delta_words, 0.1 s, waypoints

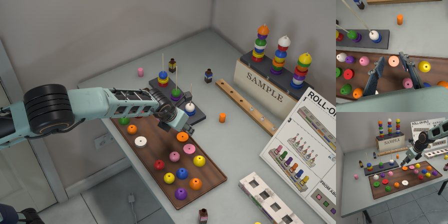R 48 1019 835, 30 87 39, 79 0 -61, 52. Camera 1091, 0 75 66, 100 1 0

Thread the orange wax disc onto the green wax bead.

R right 0
